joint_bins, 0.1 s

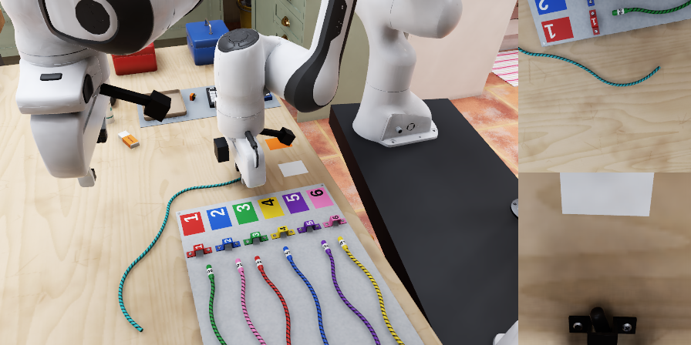R joints 39 14 -4 142 2 25 21, 453 -88 20, 0 0 -100, -20 98 0, 30. L joints 14 17 8 97 -3 66 23, 661 130 243, 0 0 -100, 0 100 0, 80. Camera 496 619 592, -8 -77 -63, -99 11 0

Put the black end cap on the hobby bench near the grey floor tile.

129 125 128 132 127 127 130 94 128 128 128 128 128 128 128 255
